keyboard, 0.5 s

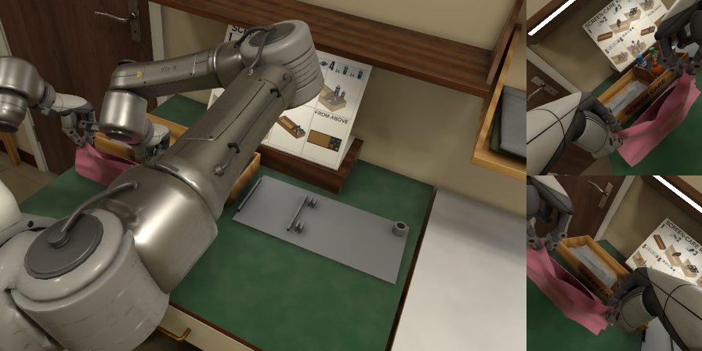R -206 653 764, 0 100 0, 25 0 97, 0, tips 18 45 133, 26 61 135, 7 60 135, -11 46 60. L -385 653 843, 0 100 0, -54 0 -84, 0, tips 18 -44 133, 26 -60 135, 6 -59 135, -11 -46 60. Base. Camera 800, 6 65 76, 100 -9 0

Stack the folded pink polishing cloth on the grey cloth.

R> d2 r18 w7 L> d1 r19 w9
